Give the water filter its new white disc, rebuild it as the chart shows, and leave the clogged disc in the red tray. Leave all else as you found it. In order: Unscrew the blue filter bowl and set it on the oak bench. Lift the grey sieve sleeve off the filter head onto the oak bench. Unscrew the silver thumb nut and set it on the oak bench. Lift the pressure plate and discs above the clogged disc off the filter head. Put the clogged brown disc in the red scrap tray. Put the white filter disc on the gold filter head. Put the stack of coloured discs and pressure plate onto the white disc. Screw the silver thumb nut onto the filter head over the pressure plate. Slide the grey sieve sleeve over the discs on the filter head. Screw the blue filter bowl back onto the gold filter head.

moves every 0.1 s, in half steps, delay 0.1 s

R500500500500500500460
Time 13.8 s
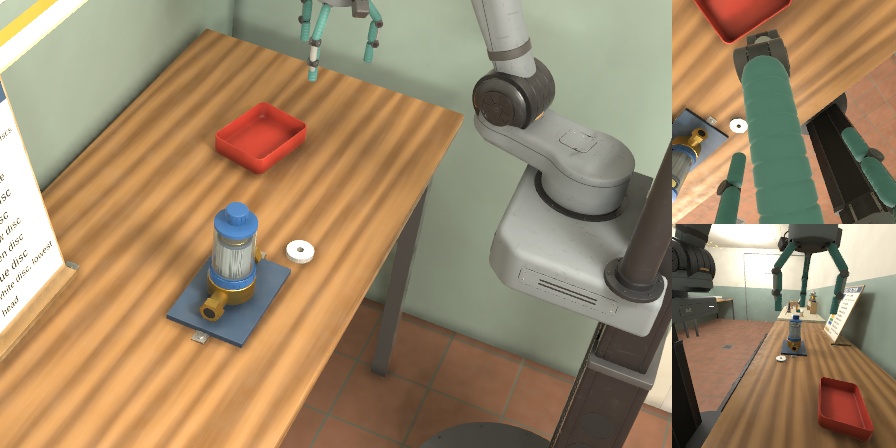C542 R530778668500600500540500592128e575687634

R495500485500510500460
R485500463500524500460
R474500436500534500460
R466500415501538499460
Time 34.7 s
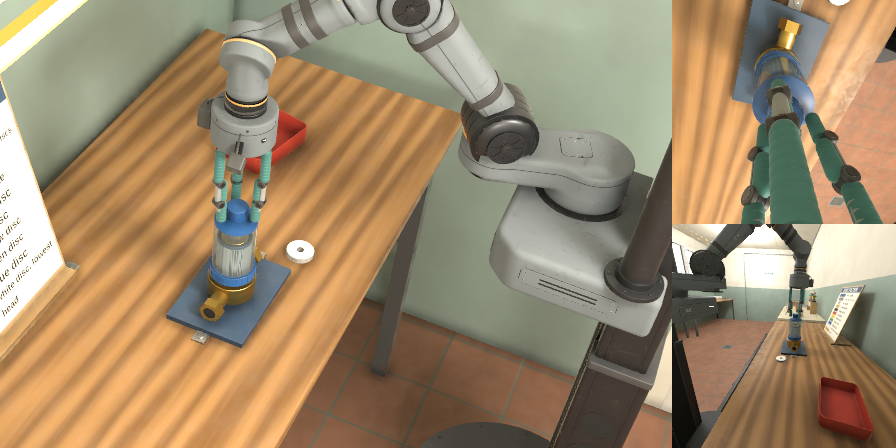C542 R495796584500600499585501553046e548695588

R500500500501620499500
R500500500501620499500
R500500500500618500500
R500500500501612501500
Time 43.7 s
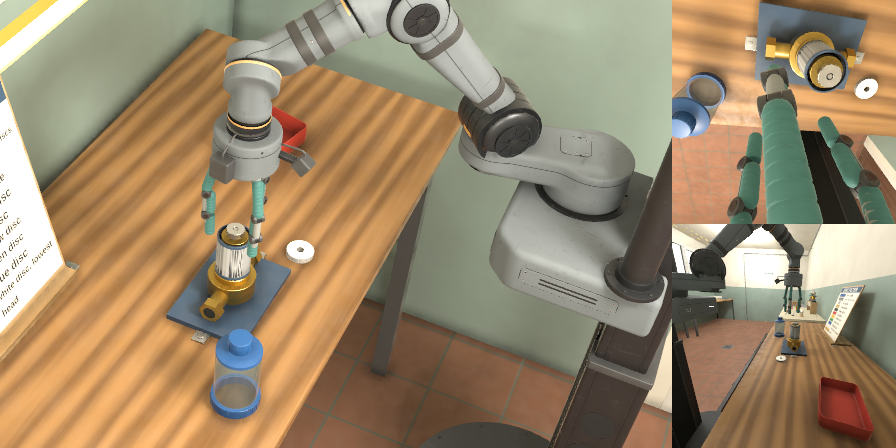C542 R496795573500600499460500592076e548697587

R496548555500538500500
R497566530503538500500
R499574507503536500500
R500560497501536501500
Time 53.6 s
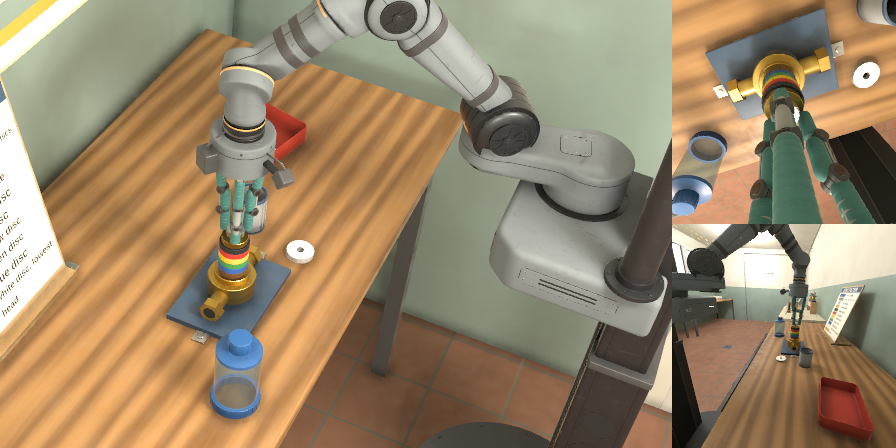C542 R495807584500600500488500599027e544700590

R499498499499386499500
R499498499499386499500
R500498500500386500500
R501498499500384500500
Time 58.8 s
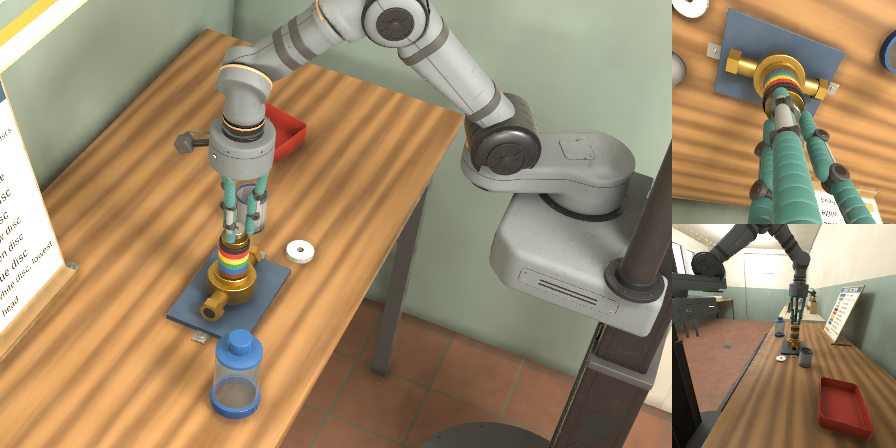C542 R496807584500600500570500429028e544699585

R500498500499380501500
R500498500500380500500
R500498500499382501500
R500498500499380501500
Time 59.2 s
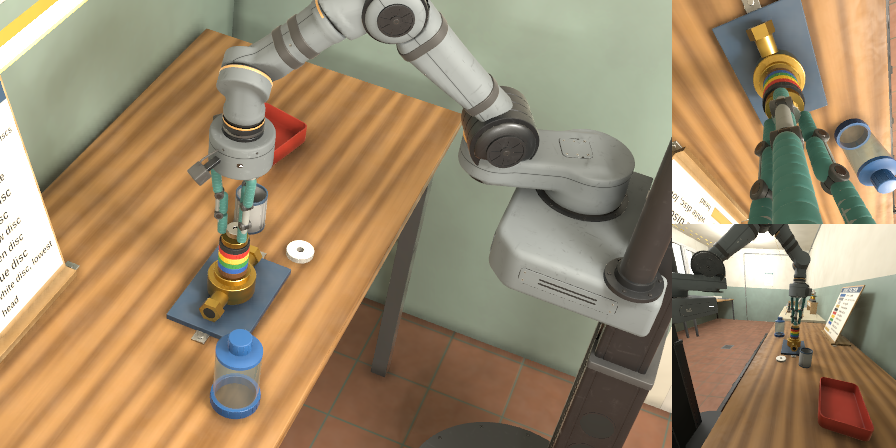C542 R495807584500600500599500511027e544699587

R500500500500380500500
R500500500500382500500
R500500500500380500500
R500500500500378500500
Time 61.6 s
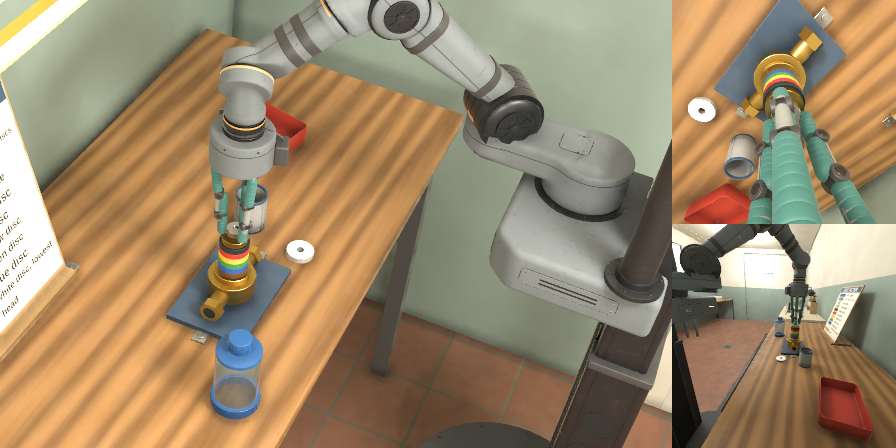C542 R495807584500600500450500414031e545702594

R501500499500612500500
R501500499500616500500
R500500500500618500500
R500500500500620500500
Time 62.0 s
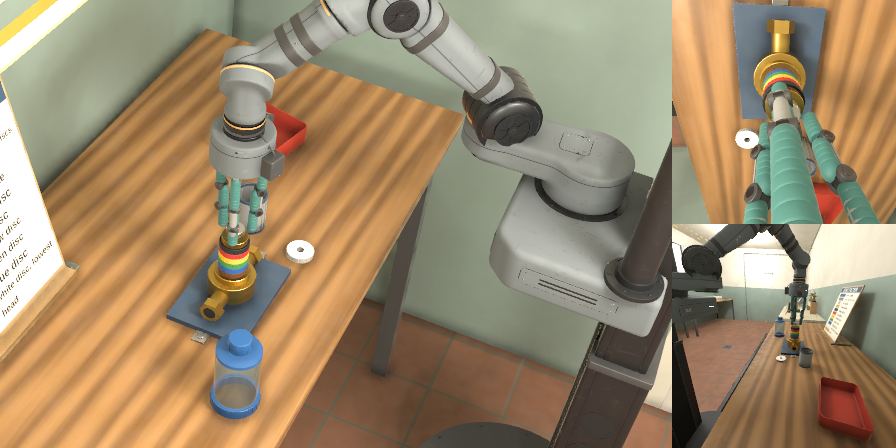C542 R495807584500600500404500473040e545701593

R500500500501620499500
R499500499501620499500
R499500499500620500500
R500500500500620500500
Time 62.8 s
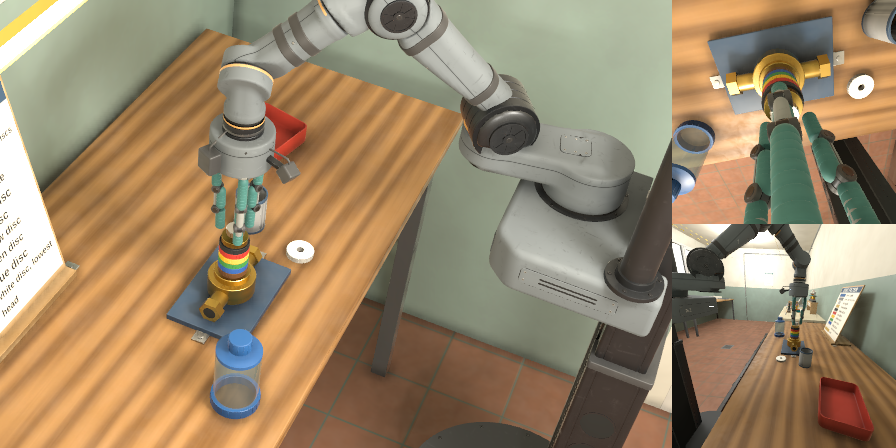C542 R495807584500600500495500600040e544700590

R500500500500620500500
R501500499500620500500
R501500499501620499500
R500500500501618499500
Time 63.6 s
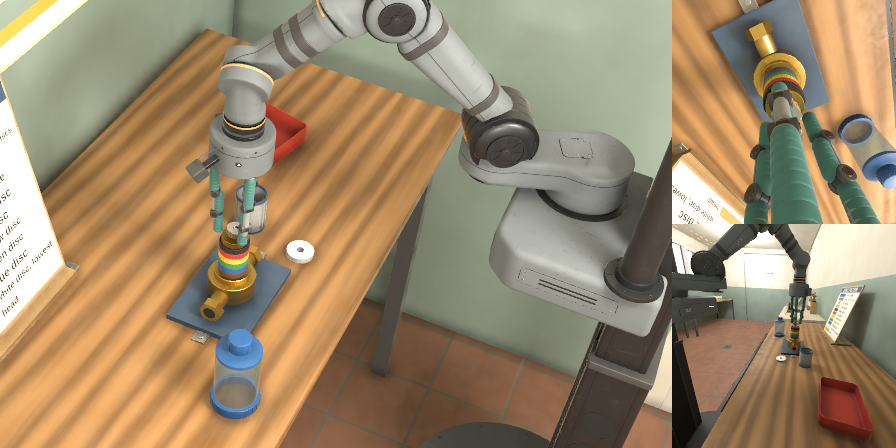C542 R495807584500600500599500483040e544699586

R500500500501620499500
R500500500500612500500
R500500500500570500500
R500500500
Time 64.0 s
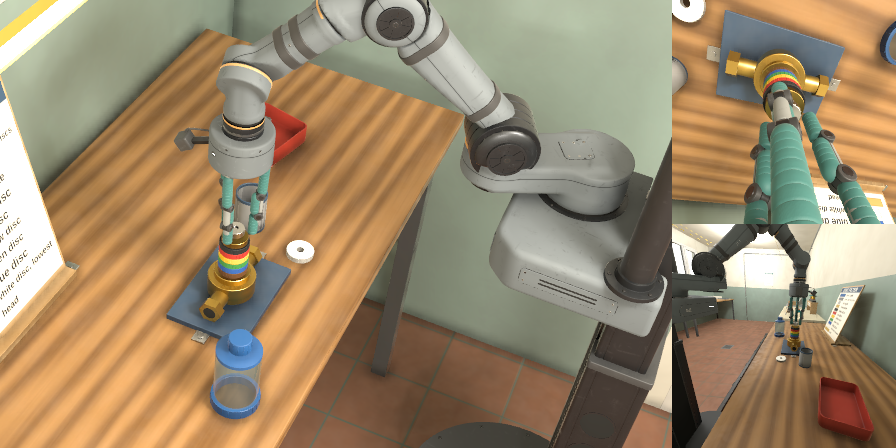C542 R495807584500600499550499414040e544699584

hold
hold
R500500500500496500483
R500500500500486500500
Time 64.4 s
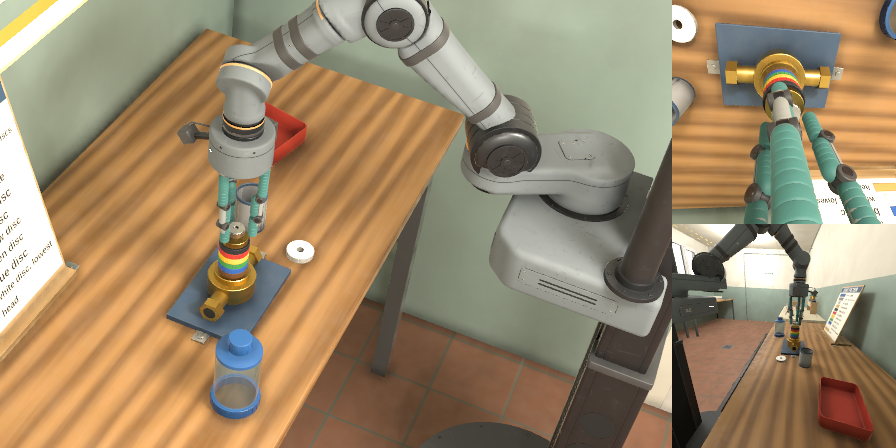C542 R495807584500600500541500409040e544699584

R500500500500450500500
R500500500500410500500
R500500500500388500500
R500500500500382500500
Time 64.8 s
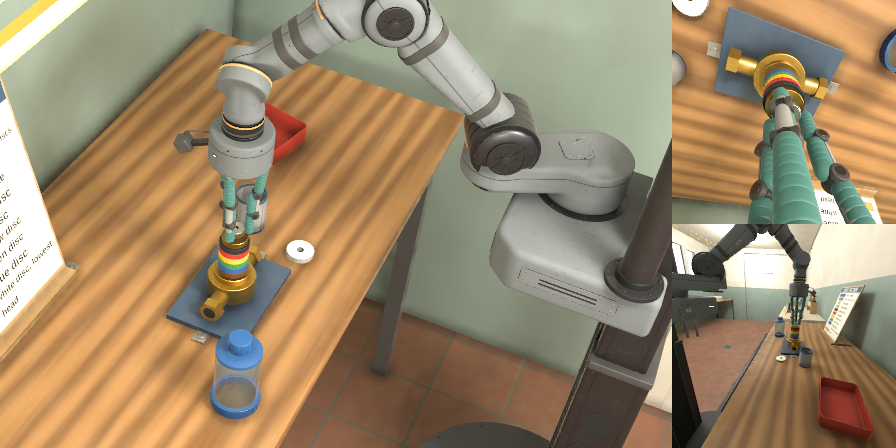C542 R495807584500600500578500437028e544699585

R501500501499380501494
R501500501499380501500
R501500501500378500500
R501500501500380500500
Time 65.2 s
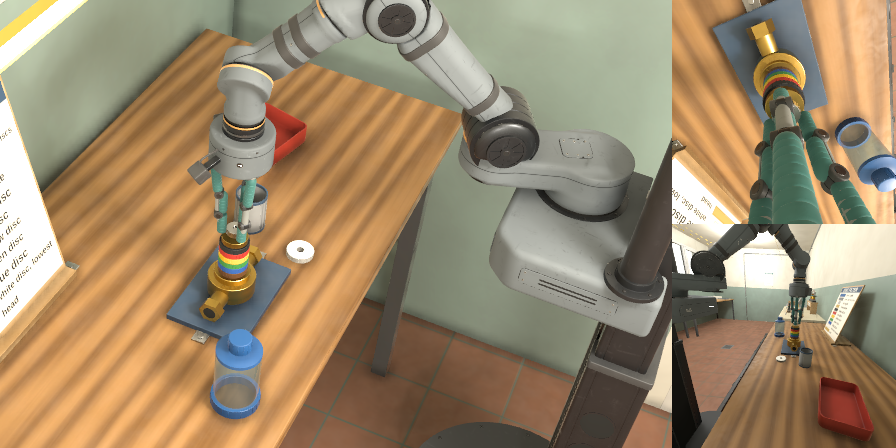C542 R495806583500600500599500510027e544699587

R501500501500382500500
R501500501500380500500
R500500503500380500500
R500500503500380500500
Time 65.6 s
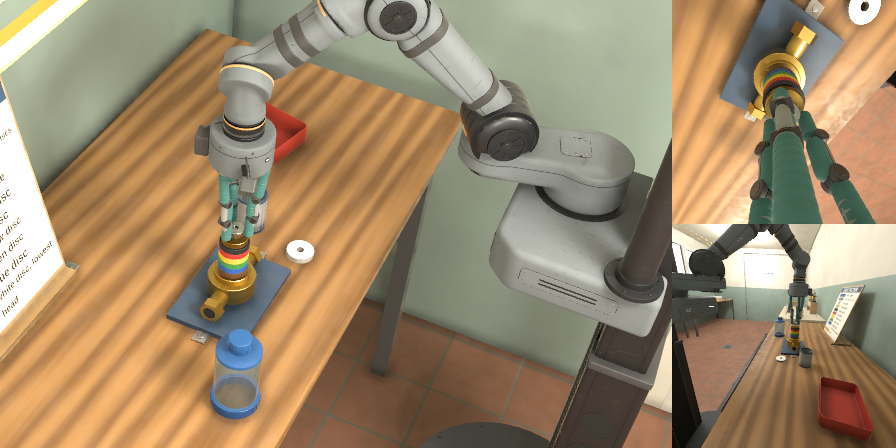C542 R495806583500600500554500584027e544699589

R500500503500380500500
R500500503500382500500
R500500503500380500500
R499500501500380500500
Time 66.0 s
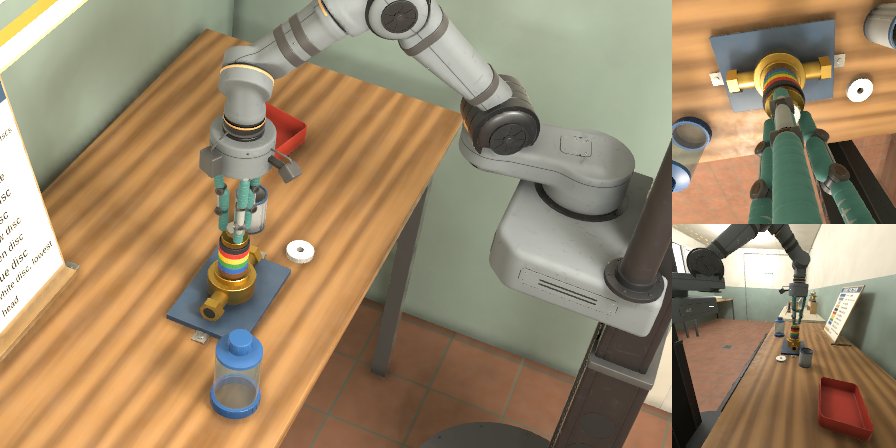C542 R495806583500600500468500595027e544700591

R499500501500380500500
R499500501500380500500
R499500501500378500500
R499500501500380500500
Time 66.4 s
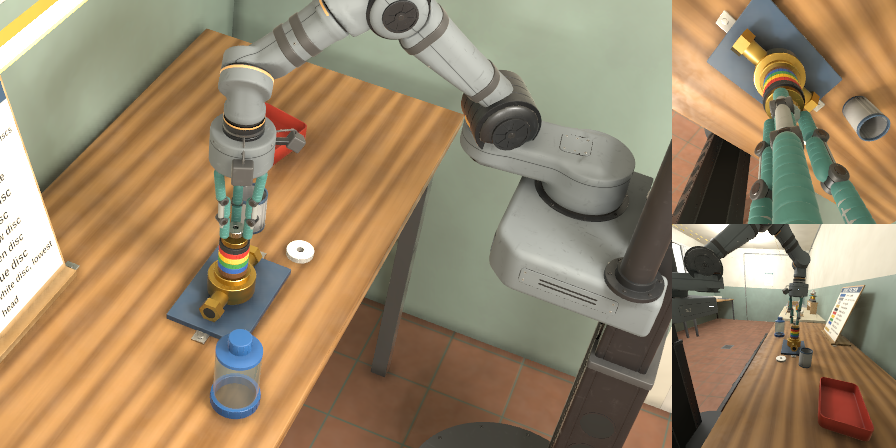C542 R496806583500600500403500524027e544701592

R499500501499380501500
R499500501499380501500
R500500500500380500500
R500500500500386500500
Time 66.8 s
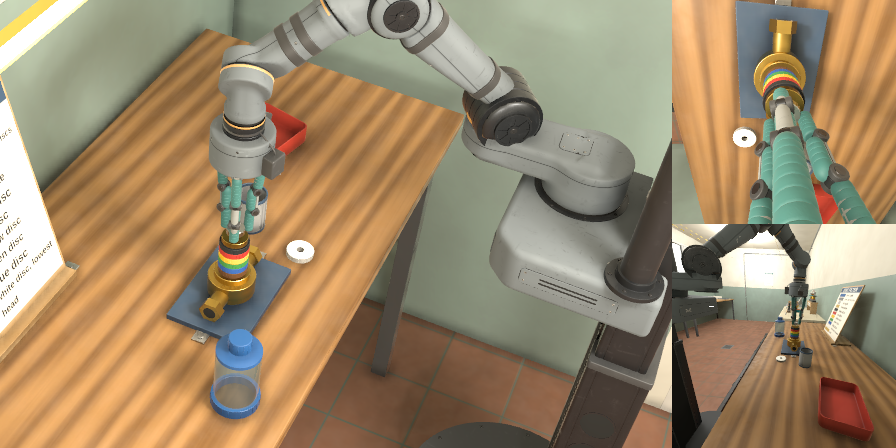C542 R495806584500600500421500439027e545702594

R500500500500430500500
R500500500500476500500
hold
hold
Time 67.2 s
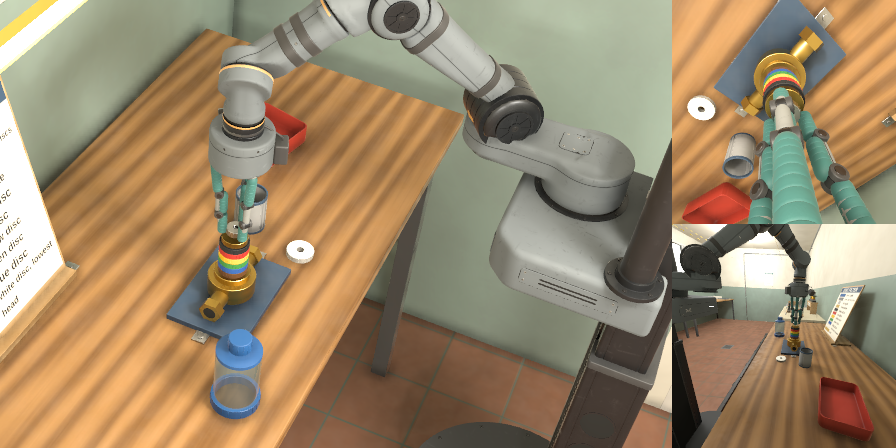C542 R495806584500600500453500412027e545702594

R500500500500502500512
R500500500500514500500
R500500500500552500500
R500500500500590500500
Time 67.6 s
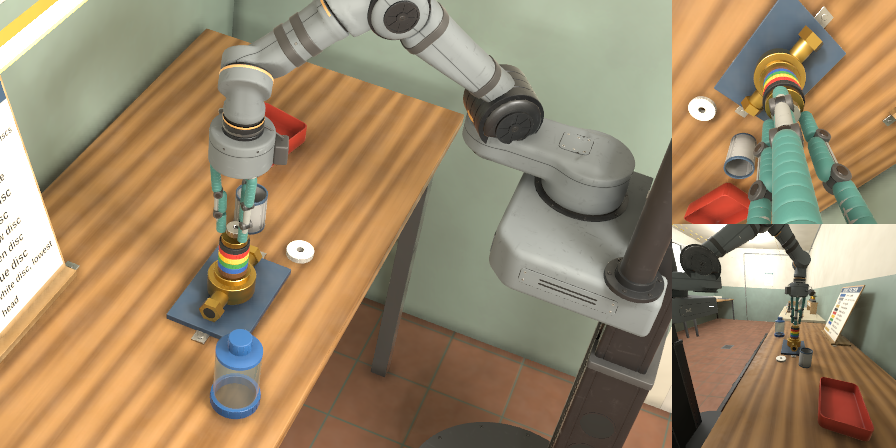C542 R495806584500600500449500414034e545702594

R500500500500610500500
R500500500500616500500
R500500500500620500500
R500498500500622500500
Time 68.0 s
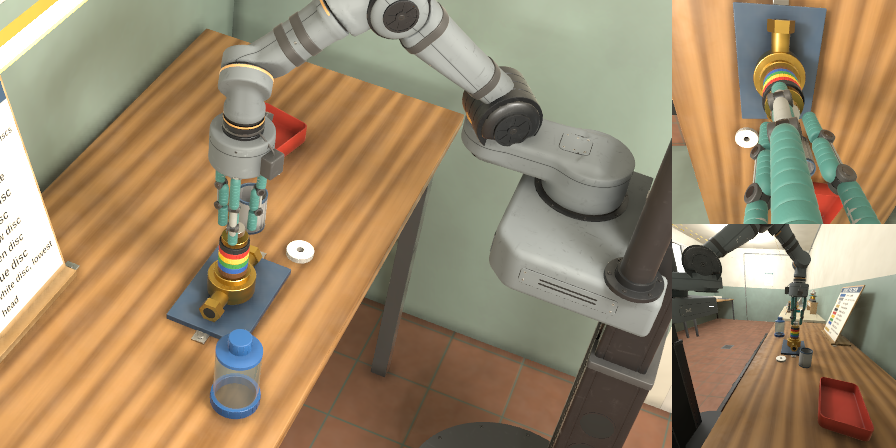C542 R495806584500600499404500472040e544701593

R500498500500622500500
R501500499501620499500
R500502500501620499500
R499500499500620500500
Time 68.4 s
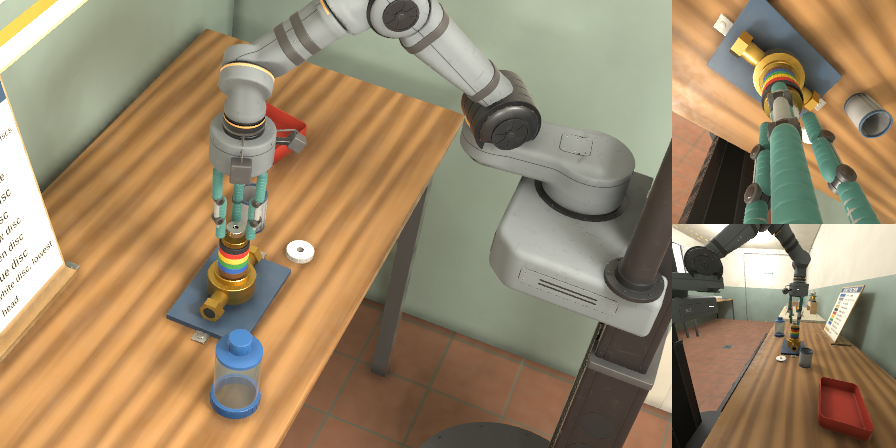C542 R495806584500600500419500558040e544700592

R500500500500620500500
R500500500500620500500
R500500500500618500500
R500500500500620500500
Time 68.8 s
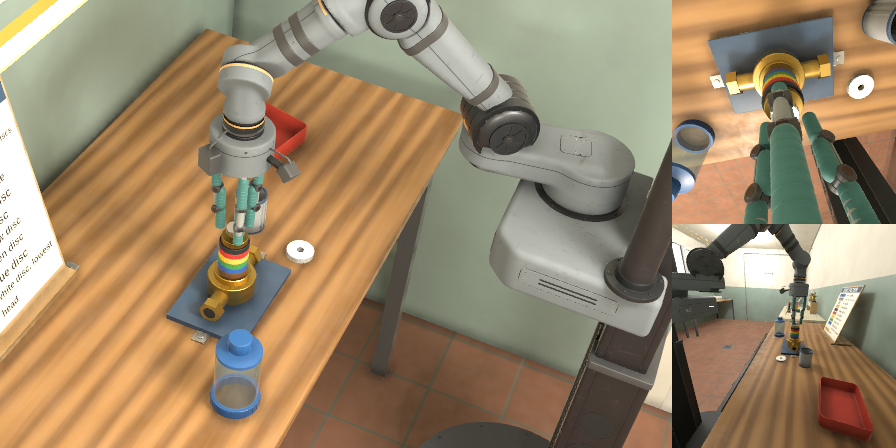C542 R495806584500600499494501600040e544700590

R500500500500622500500
R500500500501622499500
R500500500501620499500
R500500500501620501500
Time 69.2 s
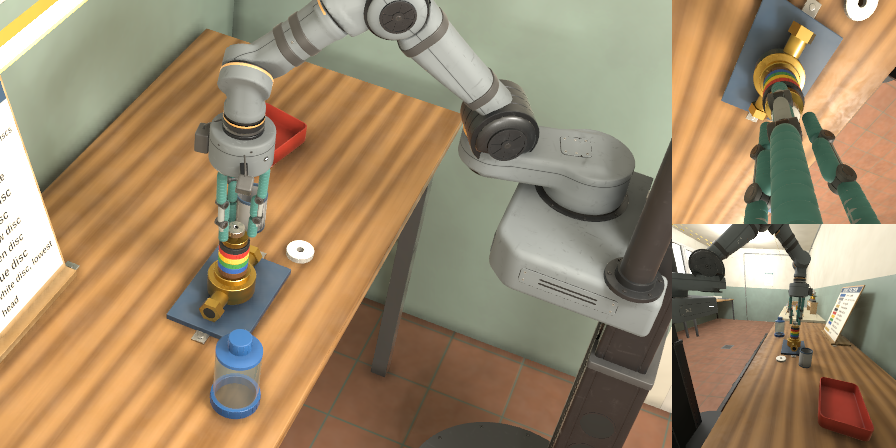C542 R495806584500600499581500558040e544699588

R501500499501620501500
R501500499500620500500
R500500500500620500500
R499500501501620499500
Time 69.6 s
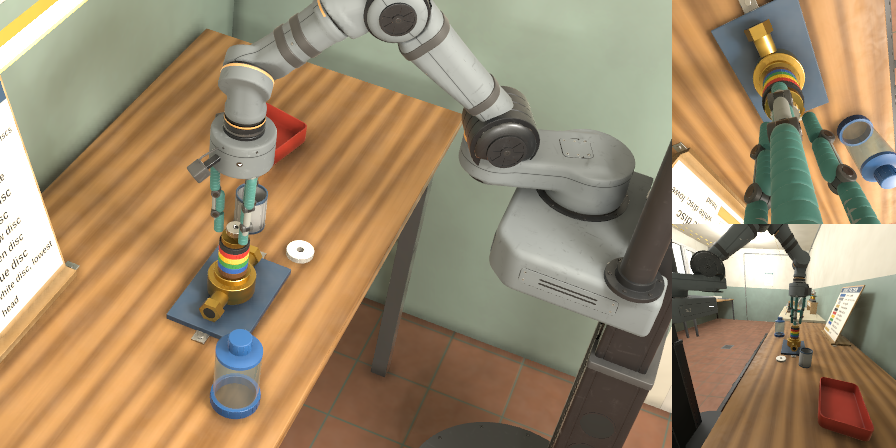C542 R496806583500600499599500484040e544699586

R500500500501620499500
R499500499500612500500
R500500500500570500500
R500500500500524500500
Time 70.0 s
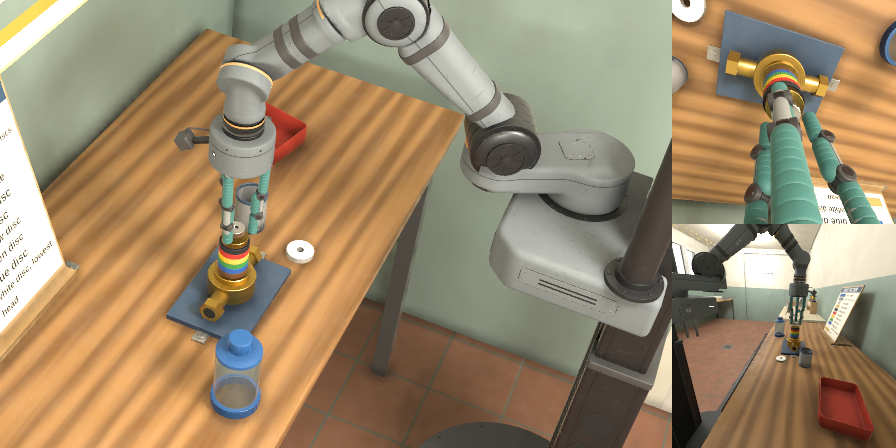C542 R495806584500600499550499414040e544699584

hold
hold
R500500500500496500483
R500500500500486500500
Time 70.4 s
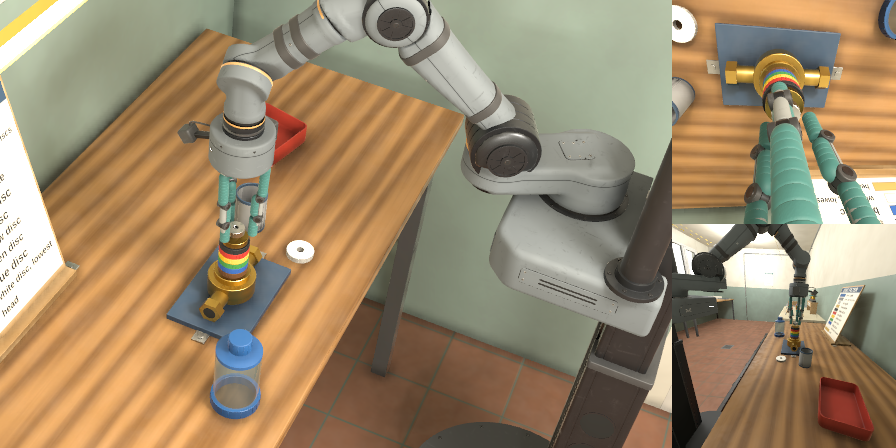C542 R495806583500600499541499409040e544699584

R500500500500450500500
R500500500501410501500
R500500500501388501500
R499500501500380500500
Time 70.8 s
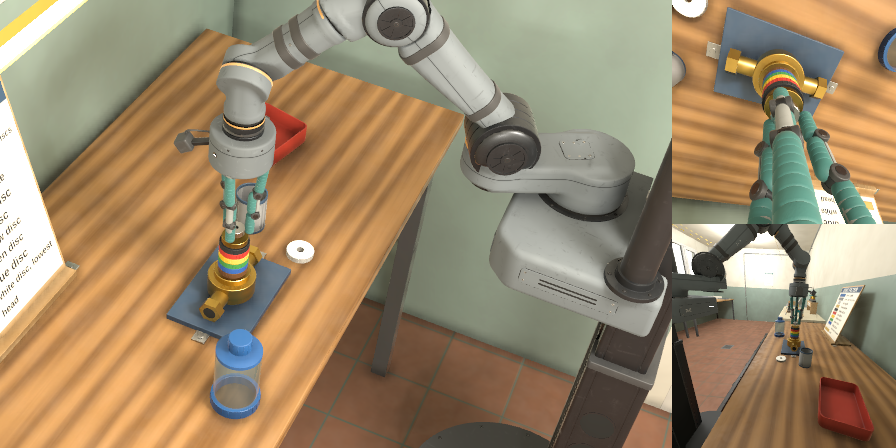C542 R495806583500600500578500437028e544699585

R499500501500380500500
R499500501500380500494
R499500501500380500500
R499500501500380500500
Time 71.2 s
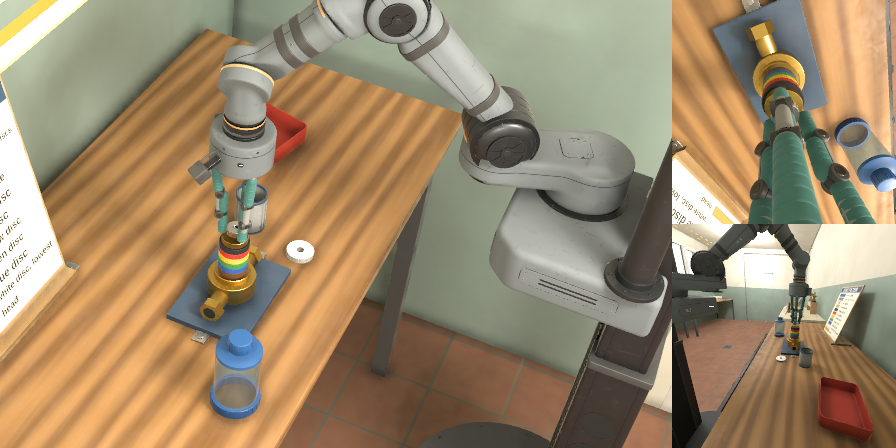C542 R496806583500600500600500510027e544699587

R499500501500380500500
R499500501500380500500
R499500501500380500500
R499500501500380500500
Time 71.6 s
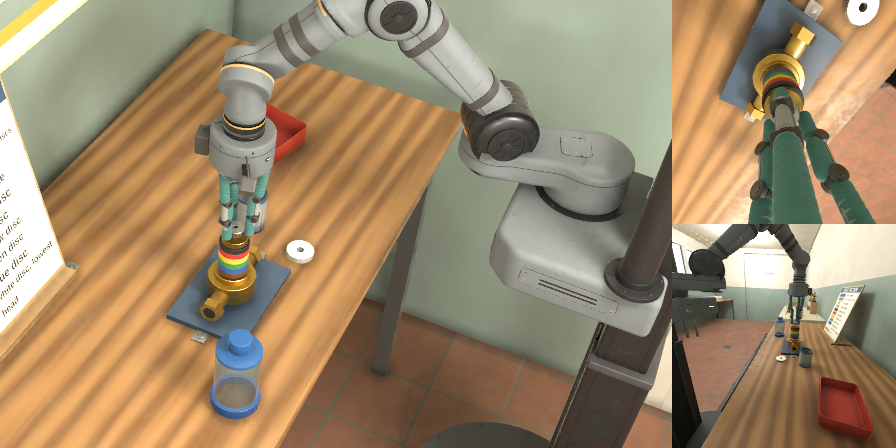C542 R495806584500600500544500590027e544699589

R500500500500380500500
R500500500500378500500
R500500500500378500500
R500500500500380500500
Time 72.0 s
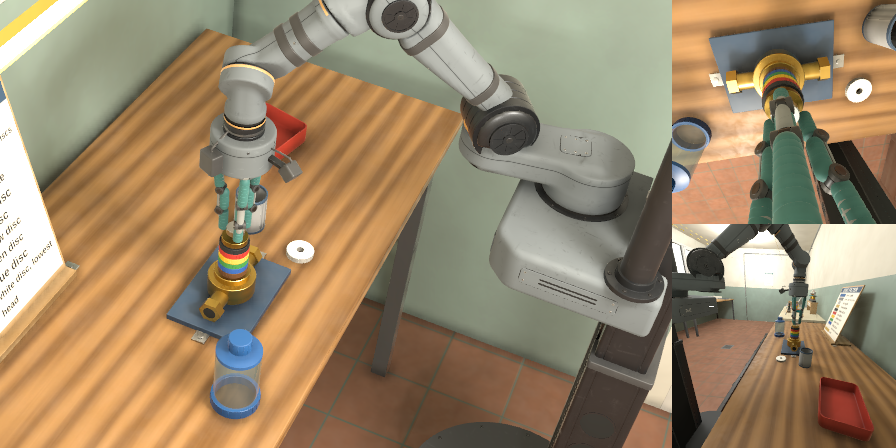C542 R495806584500600500458500591027e544700591

R500500500500380500500
R500500500500380500500
R500500500500380500500
R500500500500380500500
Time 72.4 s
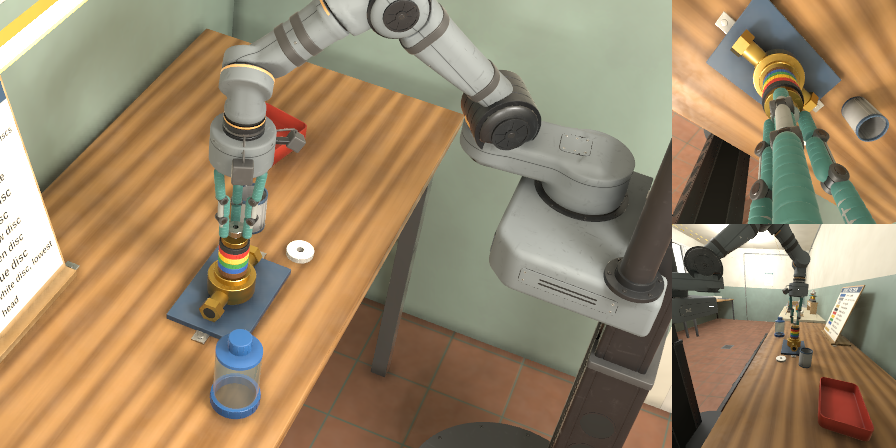C542 R495806584500600500406500535027e545701592

R501500501500378500500
R501500501500380500500
R501500501500380500500
R501500501500386500500
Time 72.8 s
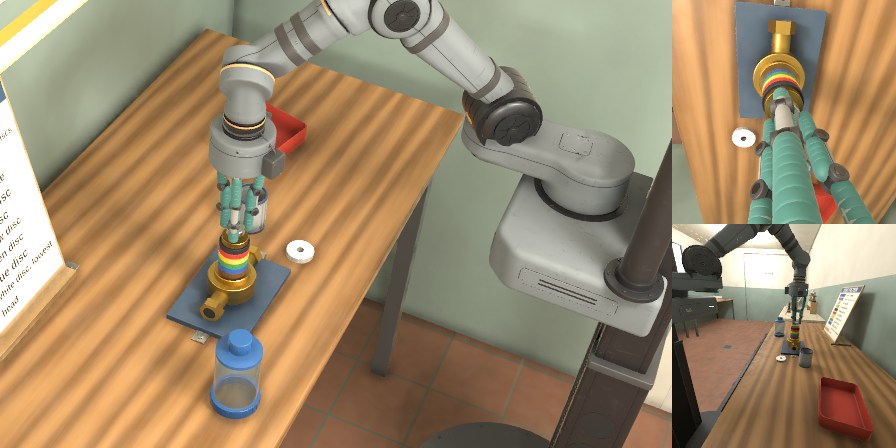C542 R495806583500600500414499449027e545701593

R501500501500428500500
hold
hold
R501500501500500500500
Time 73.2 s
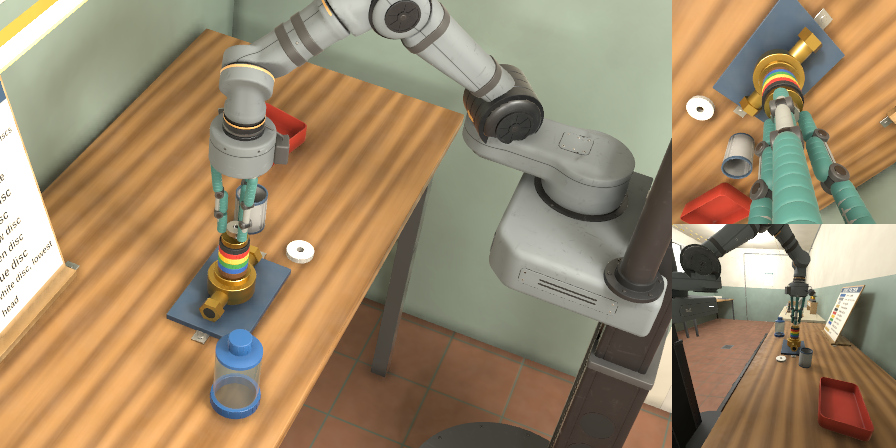C542 R495806583500600500453499412027e545702594

hold
R501500501500502500512
R501500501500504500500
R500500503500514500500
R499498501500548500500
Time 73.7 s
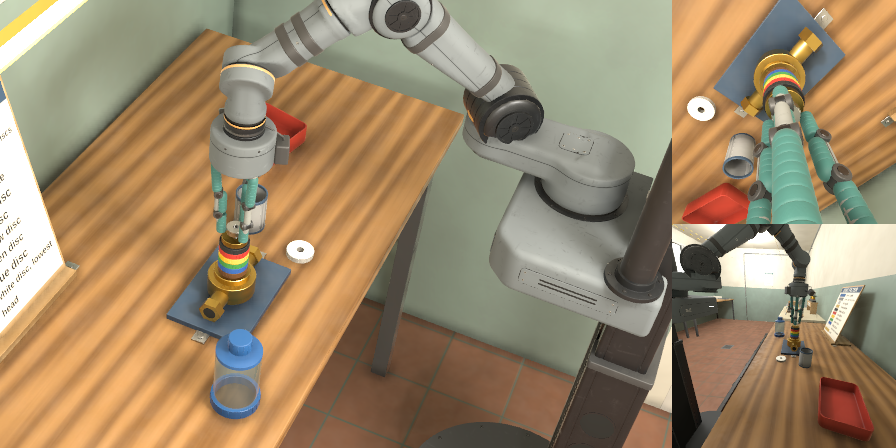C542 R495806584500600500449500414040e545702594

R499500499500584500500
R500500497500606500500
R501500499500614500500
R500500500500614500500
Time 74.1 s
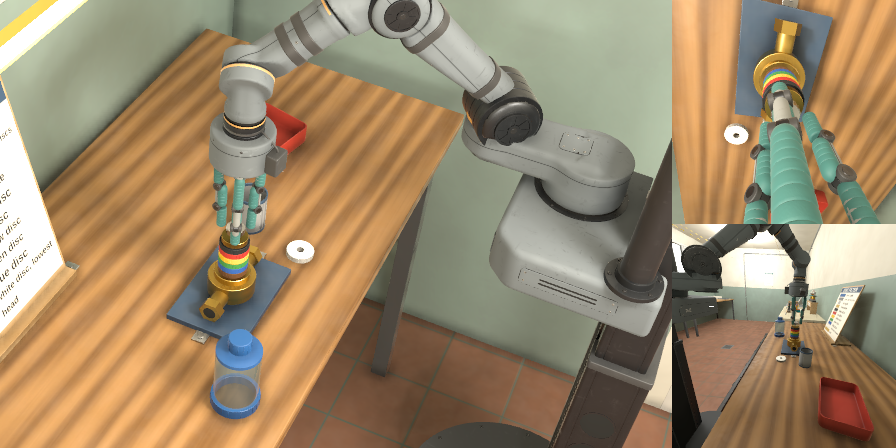C542 R495806583500600500405499469039e545701593

R499500501500612500500
R500500500500612500500
R500500500500614500500
R500500500500614500500
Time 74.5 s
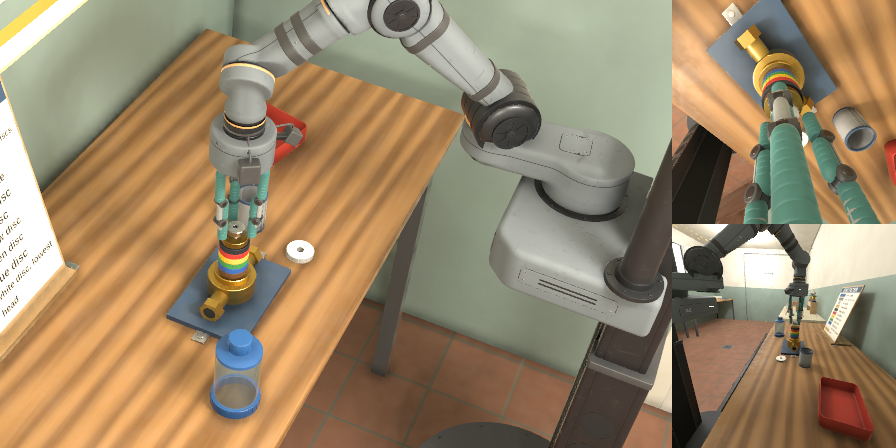C542 R495806584499600500414500550039e545700592

R500500500500614500500
R500500500499614499500
R500500500500614500500
R500500500500614500500
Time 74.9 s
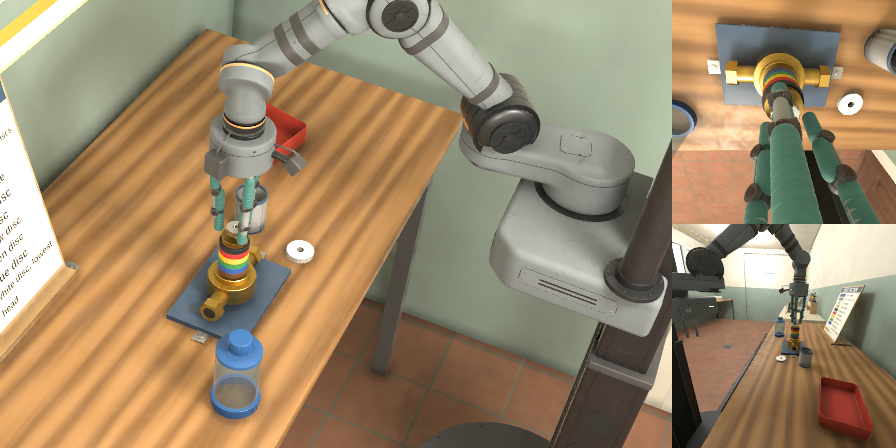C542 R495806584500600500480500598040e544700591

R500500497500614500500
R500500500500612500500
R500500500500614500500
R500500500500614500500
